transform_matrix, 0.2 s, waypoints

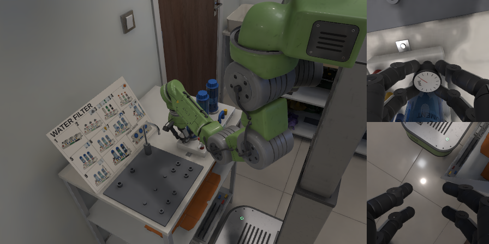R 188 -426 -4, -15 21 -96, 83 56 0, 38, tips 18 -27 147, 18 27 146, -18 27 147, -18 -27 147. L 422 -8 74, -3 -14 -99, 98 -19 -1, 18, tips 19 16 146, 18 -18 147, -18 -18 146, -18 17 146. Base. Camera -51 715 912, 41 -63 -66, -86 -50 -5
right matrix: -0.543 0.826 -0.151 0.188 0.797 0.564 0.215 -0.426 0.263 -0.004 -0.965 -0.004; gripper: 0.038; thumb: 0.018 -0.027 0.147; index: 0.018 0.027 0.146; middle: -0.018 0.027 0.147; ring: -0.018 -0.027 0.147
left matrix: 0.187 0.982 -0.032 0.422 0.972 -0.190 -0.137 -0.008 -0.141 -0.006 -0.990 0.074; gripper: 0.018; thumb: 0.019 0.016 0.146; index: 0.018 -0.018 0.147; middle: -0.018 -0.018 0.146; ring: -0.018 0.017 0.146
base: 0.000 0.000 0.000

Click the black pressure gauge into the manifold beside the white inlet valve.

right matrix: -0.544 0.826 -0.151 0.188 0.797 0.564 0.214 -0.426 0.262 -0.004 -0.965 -0.004; index: 0.018 0.027 0.147
left matrix: 0.194 0.980 -0.034 0.421 0.969 -0.197 -0.148 -0.007 -0.152 -0.005 -0.988 0.078; gripper: 0.024; thumb: 0.019 0.021 0.146; index: 0.018 -0.021 0.146; middle: -0.018 -0.021 0.146; ring: -0.018 0.021 0.146
